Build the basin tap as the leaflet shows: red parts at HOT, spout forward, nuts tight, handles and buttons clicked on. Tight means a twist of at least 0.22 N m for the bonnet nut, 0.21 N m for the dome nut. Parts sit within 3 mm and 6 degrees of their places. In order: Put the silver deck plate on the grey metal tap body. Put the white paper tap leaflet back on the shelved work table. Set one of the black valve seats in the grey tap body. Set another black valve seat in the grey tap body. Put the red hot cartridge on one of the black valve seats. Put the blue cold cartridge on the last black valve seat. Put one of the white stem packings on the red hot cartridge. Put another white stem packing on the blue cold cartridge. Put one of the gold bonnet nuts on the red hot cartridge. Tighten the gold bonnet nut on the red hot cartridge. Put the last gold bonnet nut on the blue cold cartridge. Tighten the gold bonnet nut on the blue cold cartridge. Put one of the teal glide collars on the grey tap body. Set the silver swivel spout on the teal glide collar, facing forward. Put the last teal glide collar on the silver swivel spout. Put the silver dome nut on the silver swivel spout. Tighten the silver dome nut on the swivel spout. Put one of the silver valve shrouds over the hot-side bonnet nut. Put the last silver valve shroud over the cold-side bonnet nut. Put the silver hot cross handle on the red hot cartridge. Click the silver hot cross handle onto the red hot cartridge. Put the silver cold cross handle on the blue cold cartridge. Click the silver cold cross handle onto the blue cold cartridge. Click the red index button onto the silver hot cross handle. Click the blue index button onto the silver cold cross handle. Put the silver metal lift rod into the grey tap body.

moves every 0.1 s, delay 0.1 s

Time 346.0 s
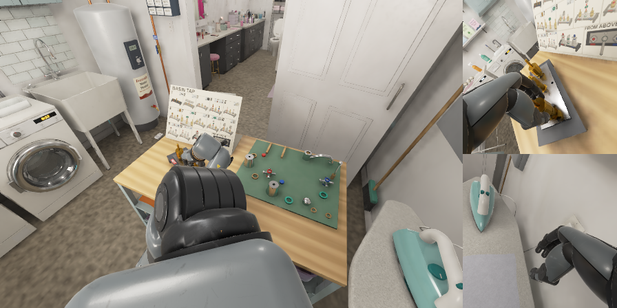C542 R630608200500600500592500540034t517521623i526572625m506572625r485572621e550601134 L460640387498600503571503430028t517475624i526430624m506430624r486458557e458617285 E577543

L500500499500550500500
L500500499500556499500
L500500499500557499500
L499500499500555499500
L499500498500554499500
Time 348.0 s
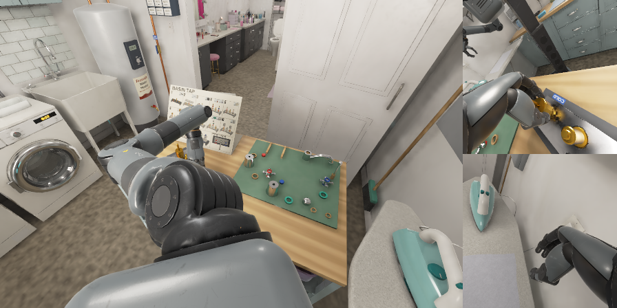C542 R630608200500600500592500540034t517521623i526572625m506572625r485572621e550601134 L459642387498600502476498597028t518476624i526431624m506431624r486458557e436575329 E577543

hold
Lt500486496i500506499m500505498
Lt500494499i500502500m500502500
L499500499500499500500t500501500i500499500m500499500
L499500499500491500500i500499500
L499500499500479500500t500501500i500498500m500498500e495502493
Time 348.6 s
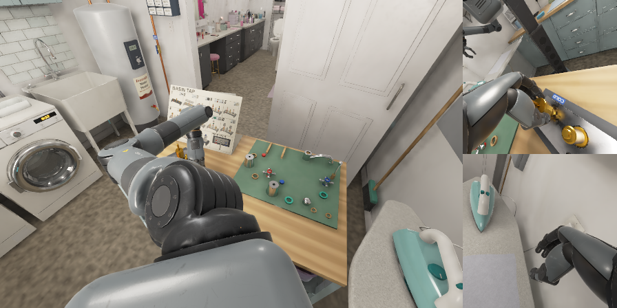C542 R630608200500600500592500540034t517521623i526572625m506572625r485572621e550601134 L459642387497600502475498597031t517478624i526430624m506430624r486458557e436575329 E577543

L500500499500465500500t500501500i500498500m500498500
L500500499500454500500t501503500i500496500m500496500
L500500499500448500500t500506499i501495500m500495500r500501504
L500499498500446499500t500505499r500501505e485519459
L501499498501446499500t499502499r500501505e493532451
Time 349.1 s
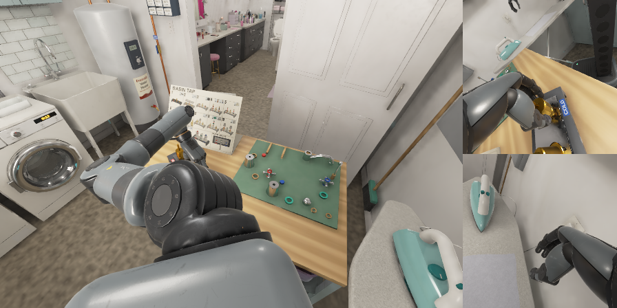C542 R630608200500600500592500540034t517521623i526572625m506572625r485572621e551601134 L459642386497600501415497552041t517482624i526425624m506425624r487458559e431579319 E577543

L502500499500446500500r500501505e500536448
L502500499500446500500t500499500r500501505e504531448
L502500500501447500500e513532449
L503500500501446500500
L503500500501446500500
